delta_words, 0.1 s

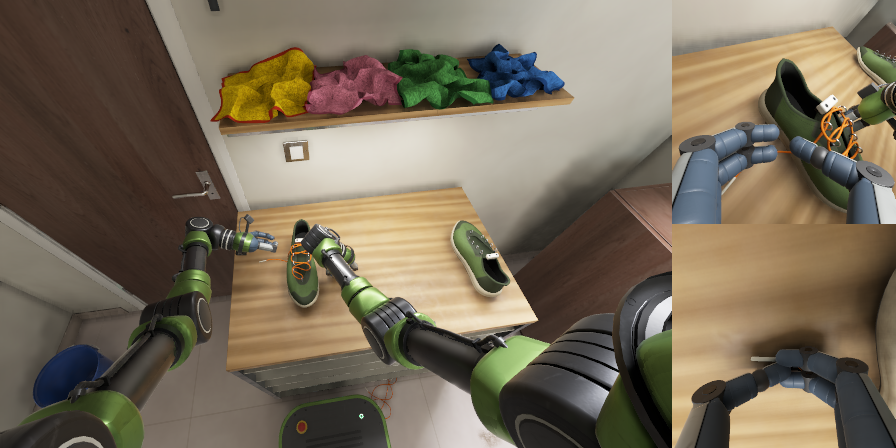R 18 908 456, 0 100 0, -100 0 -8, 0, tips 0 -2 128, 12 1 130, -12 2 130. L -204 796 515, 66 64 39, 70 -34 -63, 10, tips 0 14 129, 12 -13 131, -12 -13 131. Base. Camera 1787, 0 80 60, 100 0 0

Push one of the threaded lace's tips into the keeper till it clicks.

R up 10 away 1 tipleft 1t500507496i500494496m500494497 L right 0 open 1t500500500i500500500m500500500 B500500500
